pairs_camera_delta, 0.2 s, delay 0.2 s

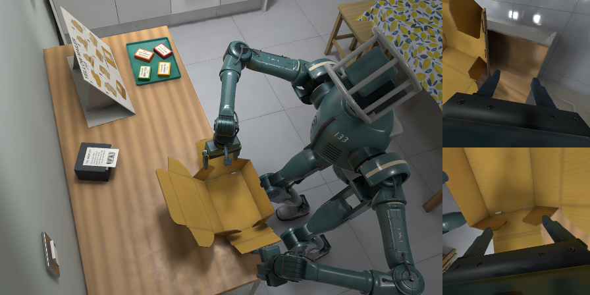R -2 49 1427, -7 56 83, -92 28 -26, 104. L 116 368 1265, -38 21 90, 23 96 -12, 65. Base. Camera 2120, 6 -55 -83

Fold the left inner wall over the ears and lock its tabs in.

R: position x=+0 y=+0 z=+2 rotation rx=+0.2 ry=-0.1 rz=+0.1 | L: position x=+0 y=+0 z=+0 | base forward=+0 left=+0 turn_left=+0.0
